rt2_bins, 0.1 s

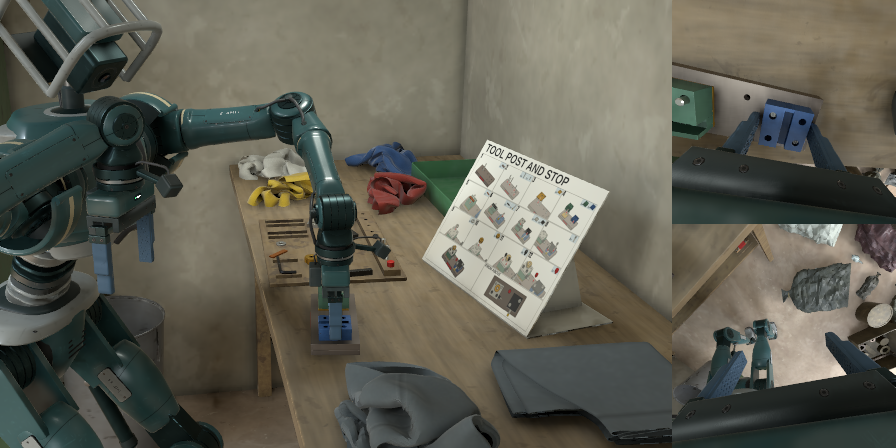R 290 -331 1059, 0 0 -100, 0 -100 0, 110. L 501 16 841, 0 0 -100, 28 -96 0, 66. Base. Camera 857 -1369 1519, -24 92 -32, 97 25 0

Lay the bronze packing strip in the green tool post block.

0 128 128 128 128 128 128 0 128 128 135 128 128 128 103 128 128 128
